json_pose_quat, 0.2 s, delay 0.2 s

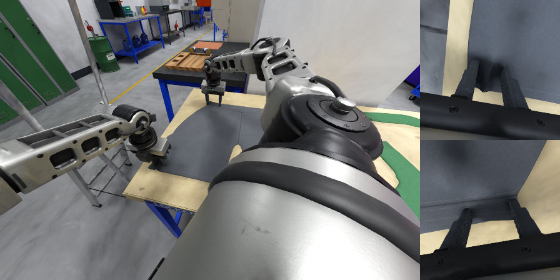R 431 -646 18, 6 -17 -98, 94 34 0, 56. L 391 -217 16, 5 -14 -99, -94 -34 0, 33. Base. Head -57 46. Camera 83 -67 423, 38 -59 -72, -84 -54 0
{"right": {"position": [0.431, -0.646, 0.018], "rotation": [0.074, 0.571, 0.816, -0.051], "gripper": 0.056}, "left": {"position": [0.391, -0.217, 0.016], "rotation": [0.041, 0.817, -0.572, 0.061], "gripper": 0.033}, "base": [0.000, 0.000, 0.000], "head": [-0.998, 0.800]}

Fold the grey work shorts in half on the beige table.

{"right": {"position": [0.432, -0.646, 0.017], "rotation": [0.073, 0.571, 0.816, -0.050]}, "left": {"position": [0.386, -0.219, 0.012], "rotation": [0.040, 0.817, -0.572, 0.060], "gripper": 0.021}}
